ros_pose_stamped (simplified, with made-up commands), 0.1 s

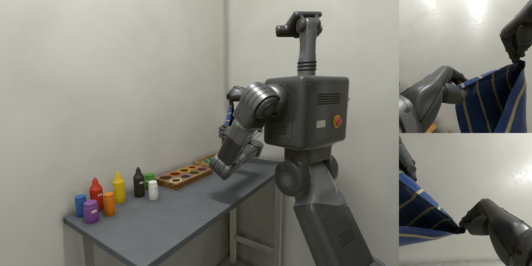R 542 -95 407, 91 -21 -36, 34 88 32, 0, tips 10 50 122, 22 45 124, 0 53 128, -13 47 122, -28 49 110. L 506 -16 253, 99 -16 6, -10 -81 -58, 0, tips 16 -51 119, 23 -57 126, 4 -54 124, -13 -51 122, -27 -52 109. Base. Camera -572 827 448, 84 -53 -16, -54 -84 -3
right_pose: {position: {x: 0.5415, y: -0.0947, z: 0.4073}, orientation: {x: 0.238, y: 0.789, z: 0.035, w: 0.566}}
right_gripper: {position: 0.0000}
right_thumb: {thumb_x: 0.0104, thumb_y: 0.0495, thumb_z: 0.1221}
right_index: {index_x: 0.0216, index_y: 0.0450, index_z: 0.1239}
right_middle: {middle_x: 0.0004, middle_y: 0.0535, middle_z: 0.1276}
right_ring: {ring_x: -0.0126, ring_y: 0.0468, ring_z: 0.1218}
right_little: {little_x: -0.0278, little_y: 0.0491, little_z: 0.1097}
left_pose: {position: {x: 0.5064, y: -0.0160, z: 0.2531}, orientation: {x: -0.634, y: 0.263, z: -0.708, w: 0.168}}
left_gripper: {position: 0.0000}
left_thumb: {thumb_x: 0.0164, thumb_y: -0.0511, thumb_z: 0.1195}
left_index: {index_x: 0.0233, index_y: -0.0575, index_z: 0.1256}
left_middle: {middle_x: 0.0042, middle_y: -0.0537, middle_z: 0.1239}
left_ring: {ring_x: -0.0126, ring_y: -0.0509, ring_z: 0.1217}
left_little: {little_x: -0.0273, little_y: -0.0523, little_z: 0.1095}
base: {forward: 0.0000, left: 0.0000, turn_left: 0.000}

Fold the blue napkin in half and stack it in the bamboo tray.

right_pose: {position: {x: 0.5476, y: -0.1055, z: 0.4019}, orientation: {x: 0.219, y: 0.808, z: 0.082, w: 0.541}}
right_thumb: {thumb_x: 0.0196, thumb_y: 0.0762, thumb_z: 0.1064}
right_index: {index_x: 0.0183, index_y: 0.0297, index_z: 0.1158}
right_middle: {middle_x: 0.0048, middle_y: 0.0388, middle_z: 0.1204}
right_ring: {ring_x: -0.0125, ring_y: 0.0475, ring_z: 0.1218}
right_little: {little_x: -0.0277, little_y: 0.0495, little_z: 0.1097}
left_pose: {position: {x: 0.5092, y: -0.0181, z: 0.2540}, orientation: {x: -0.651, y: 0.284, z: -0.685, w: 0.163}}
left_thumb: {thumb_x: 0.0189, thumb_y: -0.0688, thumb_z: 0.1095}
left_index: {index_x: 0.0199, index_y: -0.0390, index_z: 0.1174}
left_middle: {middle_x: 0.0043, middle_y: -0.0485, middle_z: 0.1207}
left_little: {little_x: -0.0272, little_y: -0.0523, little_z: 0.1095}
base: {forward: 0.0000, left: 0.0001, turn_left: 0.000}
